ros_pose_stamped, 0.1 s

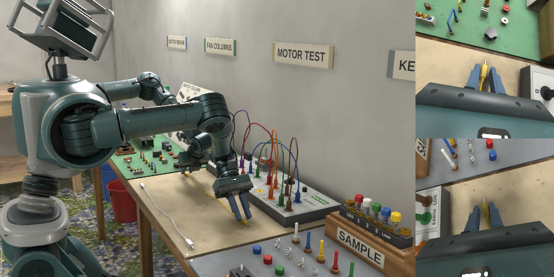R 481 -216 26, 1 -71 -70, -100 -1 0, 22. L 473 230 25, -2 71 -71, 100 2 0, 22. Base. Camera -63 -1224 572, 38 89 -26, 92 -40 -1
right_pose: {position: {x: 0.4811, y: -0.2157, z: 0.0257}, orientation: {x: 0.657, y: -0.648, z: 0.274, w: 0.271}}
right_gripper: {position: 0.0218}
left_pose: {position: {x: 0.4728, y: 0.2298, z: 0.0251}, orientation: {x: -0.647, y: -0.659, z: -0.267, w: 0.276}}
left_gripper: {position: 0.0218}
base: {forward: 0.0000, left: 0.0000, turn_left: 0.000}

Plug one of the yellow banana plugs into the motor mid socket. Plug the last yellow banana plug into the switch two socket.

right_pose: {position: {x: 0.4811, y: -0.2157, z: 0.0167}, orientation: {x: 0.657, y: -0.648, z: 0.274, w: 0.271}}
left_pose: {position: {x: 0.4727, y: 0.2298, z: 0.0171}, orientation: {x: -0.647, y: -0.659, z: -0.267, w: 0.275}}
base: {forward: -0.0001, left: 0.0000, turn_left: 0.000}
